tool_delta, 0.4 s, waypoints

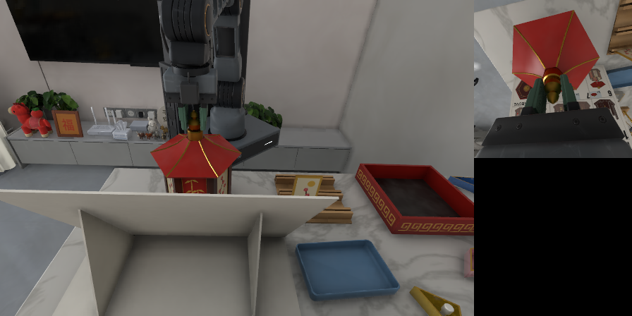R -81 227 472, 0 100 1, 100 0 3, 27. Base. Camera 462, 2 56 83, 100 -4 0

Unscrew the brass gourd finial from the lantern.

R501500500500500393491 B500500500
